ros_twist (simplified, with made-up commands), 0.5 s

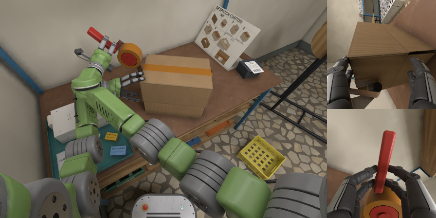R 717 244 360, 100 -9 0, -5 -57 82, 16, tips 19 -14 146, 18 18 146, -18 11 145, -18 -21 147. L 630 123 181, 25 -93 -29, -7 28 -96, 126, tips 18 74 147, 18 -77 145, -18 -77 145, -18 74 147. Base. Head 0 55. Camera 105 3 747, 57 0 -82, 0 -100 0

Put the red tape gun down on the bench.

right_twist: {linear: {x: 0.008, y: -0.024, z: 0.089}, angular: {x: 0.18, y: -0.03, z: -0.05}}
right_gripper: {position: 0.001}
right_thumb: {thumb_x: 0.000, thumb_y: 0.000, thumb_z: 0.000}
right_index: {index_x: 0.000, index_y: 0.000, index_z: 0.000}
right_middle: {middle_x: 0.000, middle_y: 0.000, middle_z: 0.000}
right_ring: {ring_x: 0.000, ring_y: 0.000, ring_z: 0.000}
left_twist: {linear: {x: 0.001, y: -0.005, z: 0.036}, angular: {x: 0.08, y: 0.02, z: -0.03}}
left_gripper: {position: 0.110}
left_thumb: {thumb_x: 0.000, thumb_y: 0.000, thumb_z: 0.000}
left_index: {index_x: 0.000, index_y: 0.004, index_z: 0.000}
left_middle: {middle_x: 0.000, middle_y: 0.005, middle_z: 0.001}
left_ring: {ring_x: 0.000, ring_y: 0.000, ring_z: 0.000}
cmd_vel: {linear: {x: 0.000, y: 0.000}, angular: {z: 0.000}}
head: {pan: 0.00, tilt: 0.00}
